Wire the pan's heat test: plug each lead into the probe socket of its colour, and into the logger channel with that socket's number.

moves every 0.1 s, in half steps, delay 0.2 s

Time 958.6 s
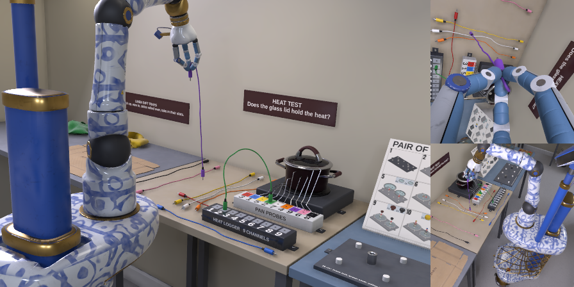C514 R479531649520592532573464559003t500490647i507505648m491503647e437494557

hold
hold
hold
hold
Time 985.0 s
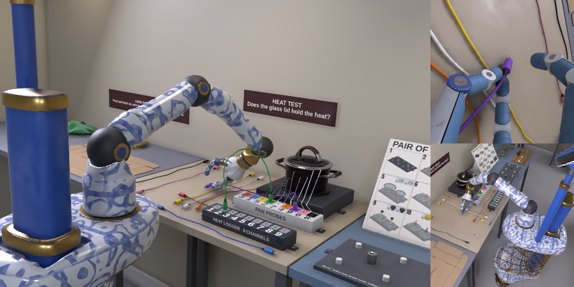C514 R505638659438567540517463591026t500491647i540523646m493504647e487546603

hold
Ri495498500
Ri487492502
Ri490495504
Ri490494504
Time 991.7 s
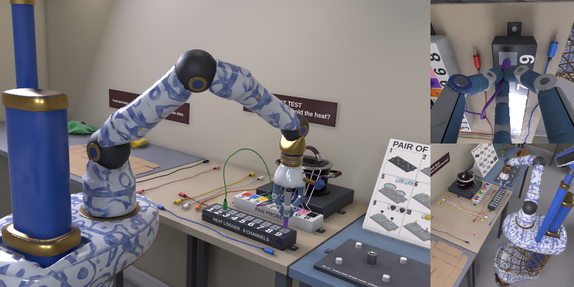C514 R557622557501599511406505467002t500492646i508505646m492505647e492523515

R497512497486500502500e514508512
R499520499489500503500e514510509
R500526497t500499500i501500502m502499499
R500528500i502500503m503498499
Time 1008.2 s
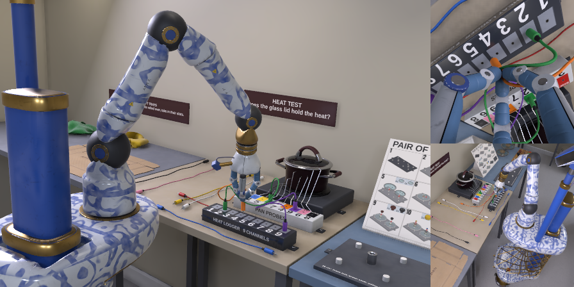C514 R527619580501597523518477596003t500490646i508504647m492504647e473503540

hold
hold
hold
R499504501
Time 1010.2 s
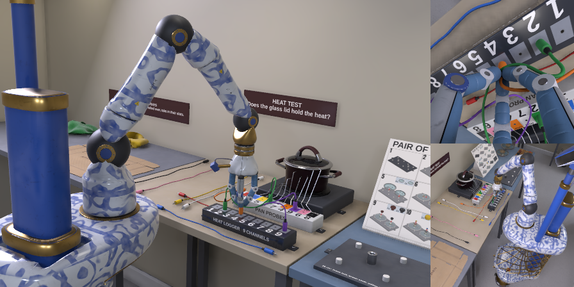C514 R526626581501600500519500598004t500490646i508505647m492505648e477505551

R497518500i494498499m505495496
R499510499
R499504499500500503500
R499496499t500499500i500498498m501498499
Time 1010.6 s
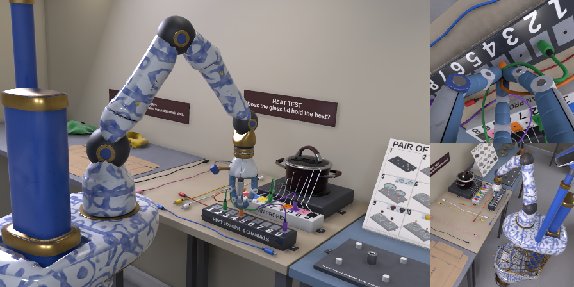C514 R526626581501600500519500598003t500491647i507506648m492505648e477505552

Rt500499499i499496496m503497498
Rt500499498i501496497m504496497
Rt500500497i499495495m506496495
Rt500501499i497495496m507495495
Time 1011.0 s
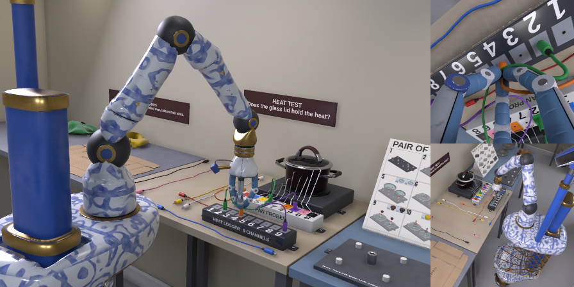C514 R526626581500600500519500598004t500489647i509504647m491505648e477505551

R500498500t500501500i495496496m508495494
hold
Rt500497501i504505502m495503500
Rt500496501i505506502m494504501
R499498499i505506502m493504501
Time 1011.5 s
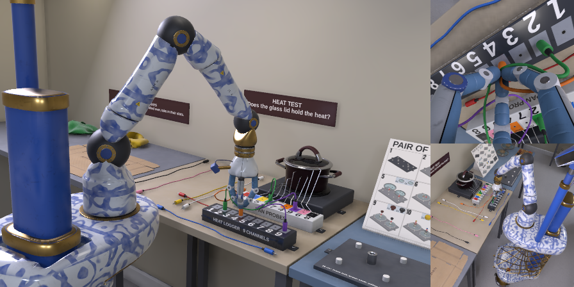C514 R526626581500600500519500598003t500489646i509503645m492504646e477505551

R500490500i504505502m497502501
R501478501t500500499i503503501
R500458503500502500500t500501500i501501501m501500500
R500440506500506500500i499498500
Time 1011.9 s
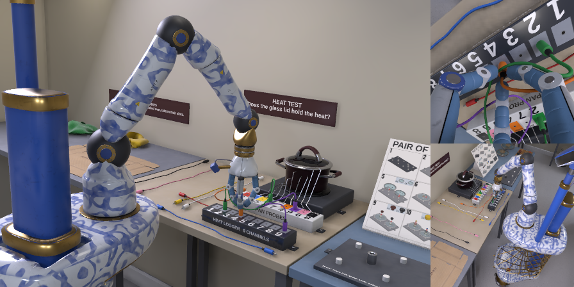C514 R526625581500600500519500598015t500485647i513508647m486508647e476505551

R500420514500516500500
R501404521499524501500i498498499
R503394530499530501500
R503394538499536501500
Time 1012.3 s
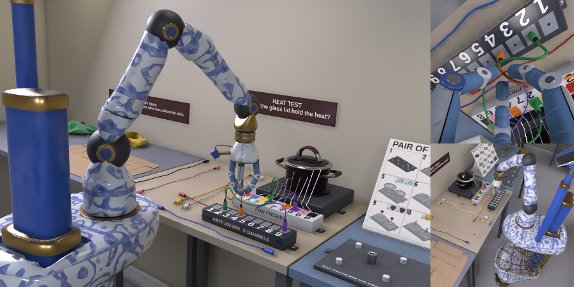C514 R526610583500600500526500596014t500486647i513508647m487508647e466500551

R504408554499538501500
R504430571499540501500
R506460594500540500500
R505484610500540500500
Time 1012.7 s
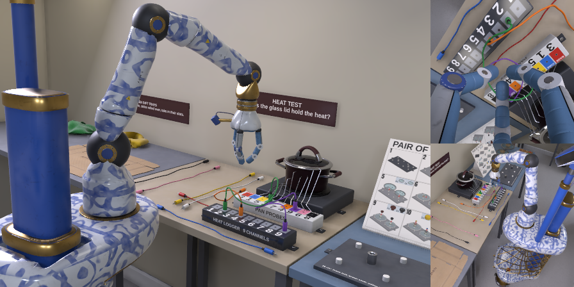C514 R526589592500600499550501587013t500486647i512507647m487508647e462498553

R507498620497538500500e554530548
R505508619499538499500
R505526610500538500500
R504546601501540499500
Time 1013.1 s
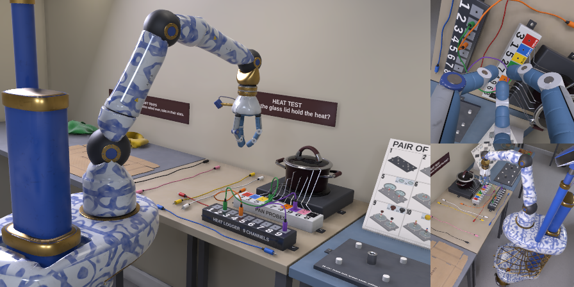C514 R527585612499600498570502571013t500486647i512507647m487508647e469502560

R505572586500540497500
R504590574500538497500
R502602567501538499500
R503606564501540499500
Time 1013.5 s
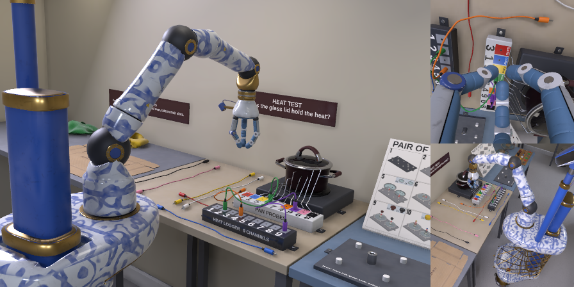C514 R528595634499600497588502548013t500486647i512507647m487508647e478512574

R503606561499540499500
R503600555499538499500
R503588541500538497500
R502570526502534496500
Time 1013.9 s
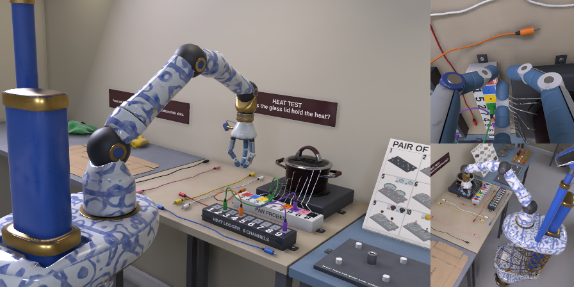C514 R528616648498600496598503521013t500486647i512507647m487508647e484525588

R503546511501526499500
R500526503501516499500
R501512499
hold
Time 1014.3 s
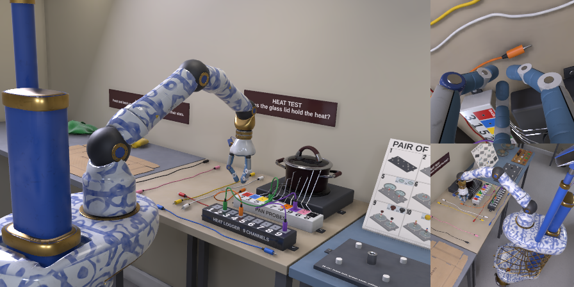C514 R528631654498600496600502497013t500486647i512507647m487508647e486535596

R501500499500500500500
R500500500
Rt500495500i512507500m496502500
hold
Ri513507500
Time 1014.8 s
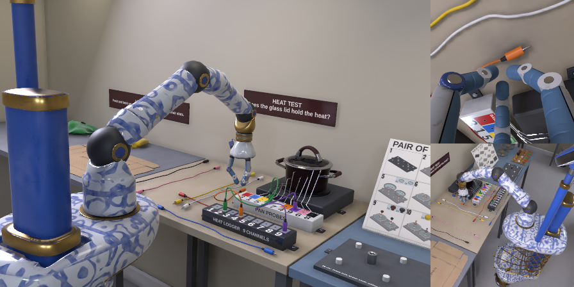C514 R528633654498600497600501493013t500486647i512507647m487508647e486535597

Ri515508500
Ri516509500
Ri515508500
hold
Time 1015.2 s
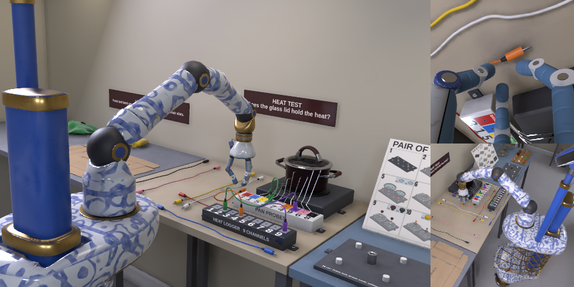C514 R528633654498600497600501494029t500481647i526515647m484509647e486535597

Ri505503500
hold
hold
R497512500500502500500
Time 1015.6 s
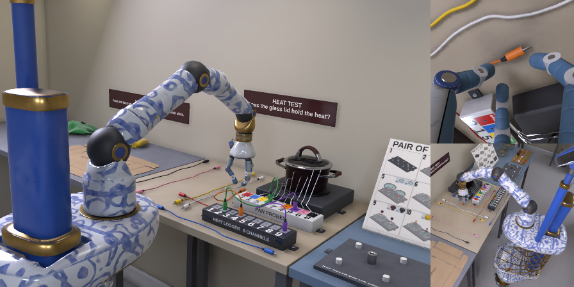C514 R528633654498600497600501494040t500481647i540523647m483510647e486535597

R494526503500504500500
R494536503500504500500
R494536503500504500500
R496528501
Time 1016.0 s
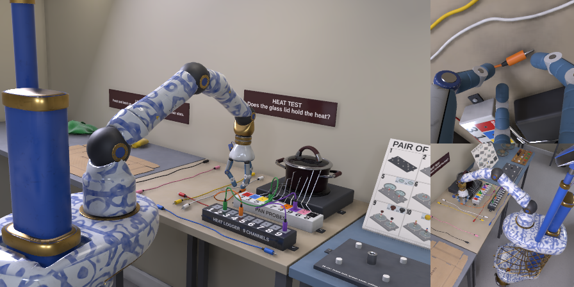C514 R528636655498600497600501492041t500481647i540523647m483510647e486536598

R497516500
hold
R500504500i498499500
Ri497499500
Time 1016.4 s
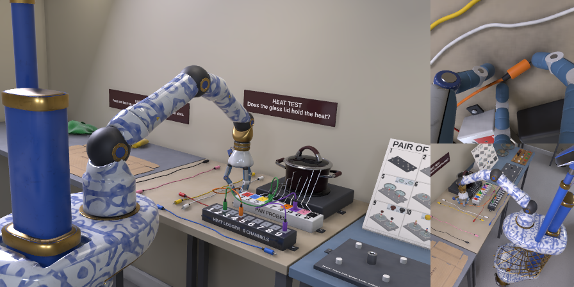C514 R527641655498600497600501490041t500481647i541524647m483510647e487539599

Ri497498500
Ri497498500
hold
Rt500511500i497499501m510494500
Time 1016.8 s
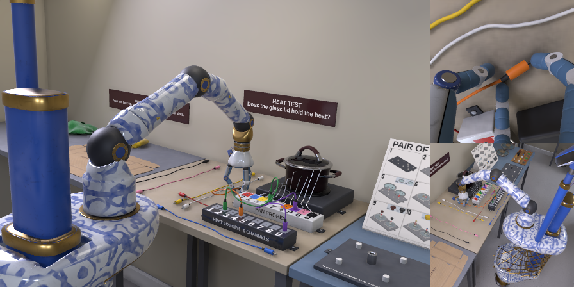C514 R527641655499600497600501490041t500481647i541523646m483510647e487539599

hold
hold
Ri498499501
hold
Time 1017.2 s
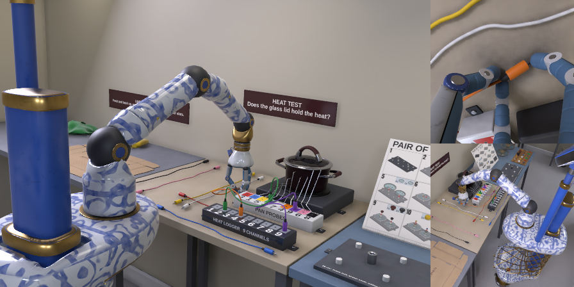C514 R527641655499600497600501490028t500491647i540523647m492505647e487539599

Ri499499500
hold
Ri500500499
Ri500500499
Ri500500499
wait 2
R499500499514500489500i499499501
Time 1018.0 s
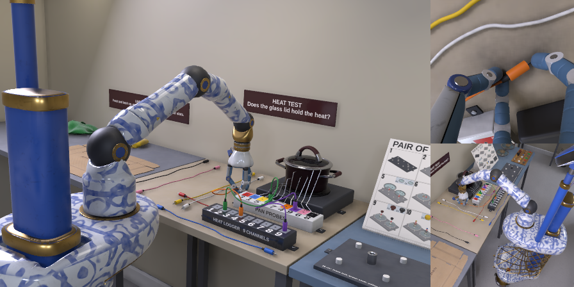C514 R527642655498600497600501490027t500492647i541524646m493504647e487539599

R499496496533500477500i499499502e484432457
R496490493546500467500i499499502
R496490493553500460500i500500501
R494490494556500458500
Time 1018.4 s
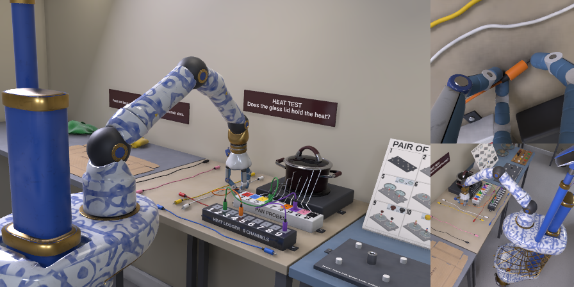C514 R527641655509599512599492490026t500492647i541523647m493504647e485532595

R493490496556500461500i500500499
R496492496552500465500
R499494496542500469500
R501496499523500481500
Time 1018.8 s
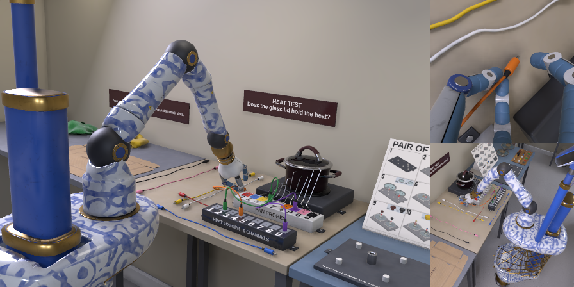C514 R527639655538577552593468480026t500492647i540523647m493504647e477521590

hold
R501500501
hold
hold
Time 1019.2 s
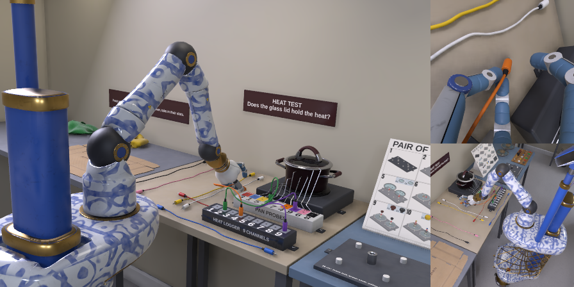C514 R527638655544567560590462477026t500492647i540523647m493504647e477522592

R500500500
hold
Ri489494500
Ri489494504
hold
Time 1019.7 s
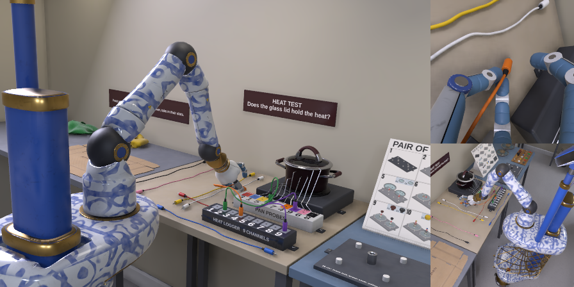C514 R527638655544567560590462477026t500492647i540523647m493504647e477522592

Ri489494503
Ri485492500
Ri484491498
Ri483490496
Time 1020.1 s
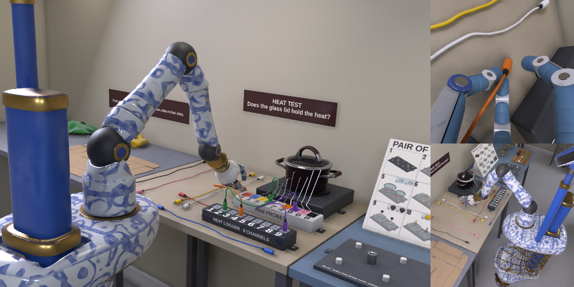C514 R527638655544567560590462477018t500492647i530517650m493504647e477522592

hold
hold
hold
R500492500t500501499i495497497
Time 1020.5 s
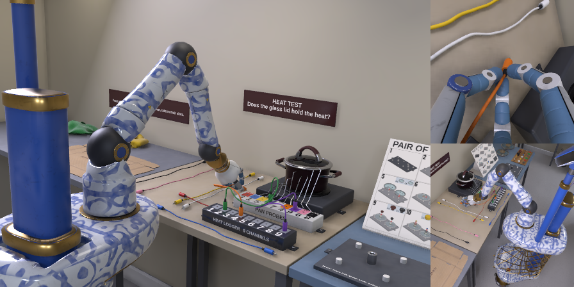C514 R527638655544567560590462477004t500492647i511507648m493504647e477522592

R500482500i493495496m501500499
R499464496496496498500t500501498i491494495
R497448491492494500500t500502498i490494495
R493428481486492500500i489494495m502501499
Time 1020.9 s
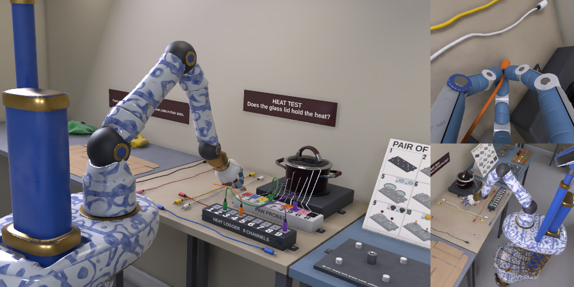C514 R527636655544568559590462477003t500491647i510506647m493504647e475519590

R488414470480490499500t500504499i490494495
R483402459476486498500
R482398451472482499500
R480400444470482501500
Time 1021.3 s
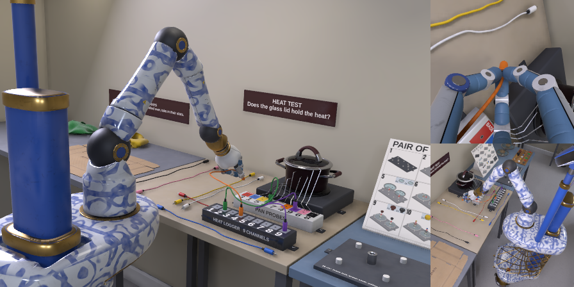C514 R525620650540574554591459488002t500491647i508505647m492504647e467507577

R482406437470482501500
R482428429472480502500
R487454422473478504500
R509478417473478504500
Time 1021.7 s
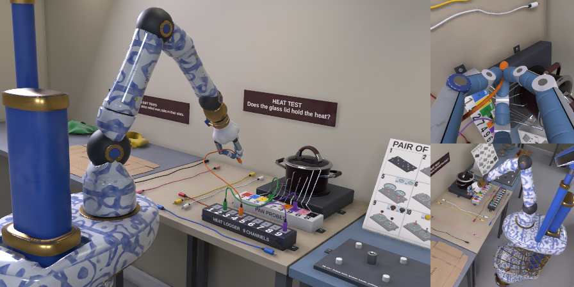C514 R521600637535583543590458508002t500491647i508505647m492505647e459498556

R535490415473478504500
R566498416474478505500
R584500420473478506500
R593500423473478506500
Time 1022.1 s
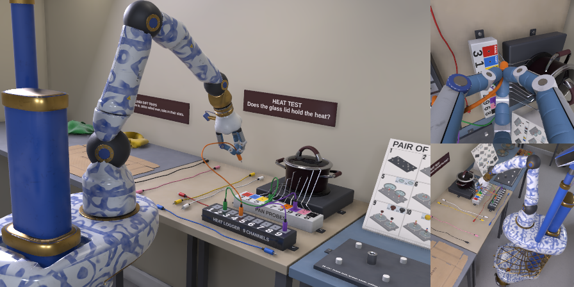C514 R525595619528591531588463530002t500491647i508505647m492505647e459497549

R595500429473478506500e580532480
R596506447476476506500
R596516467476476506500
R585538488477478508500
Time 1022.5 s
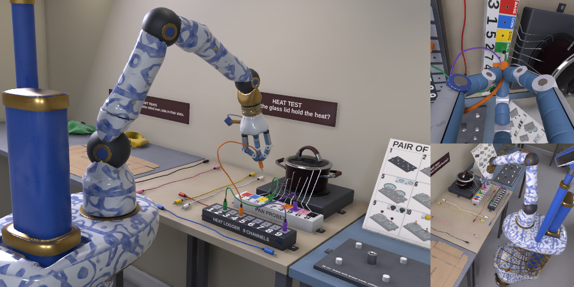C514 R541595604520596519584473548002t500491647i508505647m492505647e471502546

R569560503477478508500
R546576508477478508500
R528580509480478508500
R514566509483480508500
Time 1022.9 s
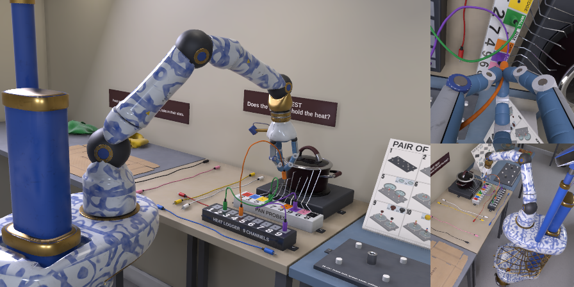C514 R561605600510599503574490567002t500491647i508505647m492505647e495518551

R506548506486484505500
R501528504490488504500
R499516501494492503500
R500508500
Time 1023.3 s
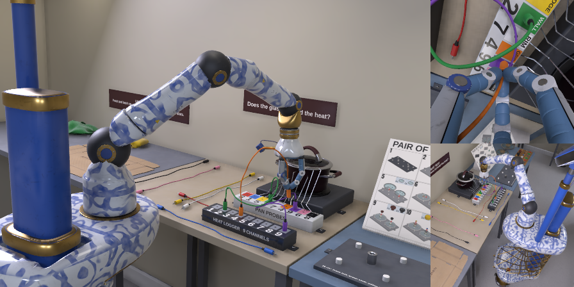C514 R563617601505600493565502576002t500491647i508505647m492505647e501526556

hold
hold
R494502506
R490504510
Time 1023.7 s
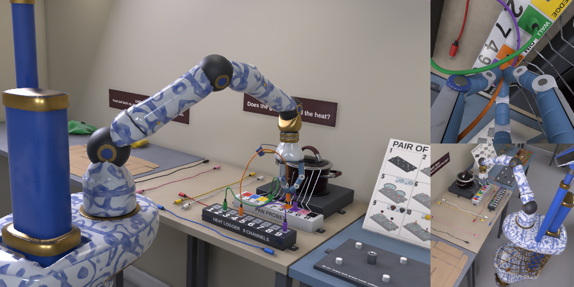C514 R563619601504599491562505578002t500491647i508505647m492505647e502528558

R493508507
R497510503
R499512501
R499508501
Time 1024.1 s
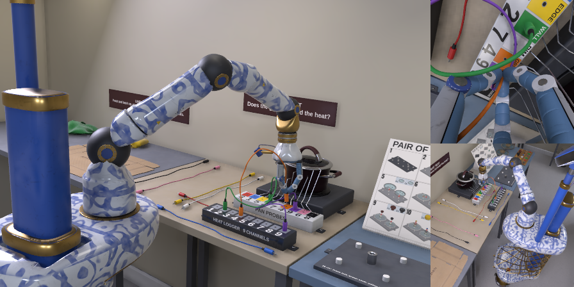C514 R562621602504599491563505578002t500491647i508505647m492505647e502528559

R500504500
R500502500
hold
hold
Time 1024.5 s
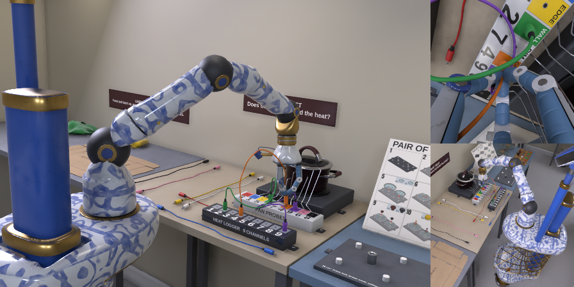C514 R562622602504599491563505578002t500491647i507505647m492505647e502528559

R504504499507500504500
R507508496517500509500
R509518495515500507500
R504526496508500503500
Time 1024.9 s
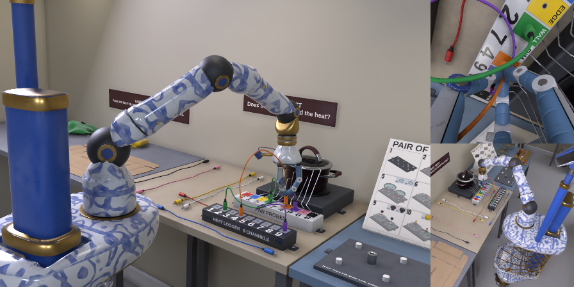C514 R562622602503600492562504578002t500491647i507505647m492505647e503529558

R501530499t500501500i503500500m502498500
R500532500t500503499i506501501m504496499e511518495
Rt500504499i510503503m504493499e510516496
R500512497t500506498i509503503m504490499
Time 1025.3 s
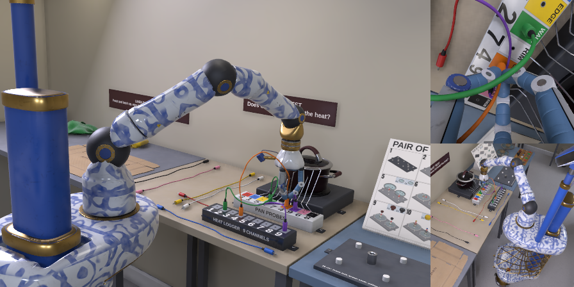C514 R563625602500600500562500578002t500490647i505504645m492507647e505531555

R501502499t500507497i502501501m504487498
R500496497t500508496i497500499m504485496
R500496497
hold
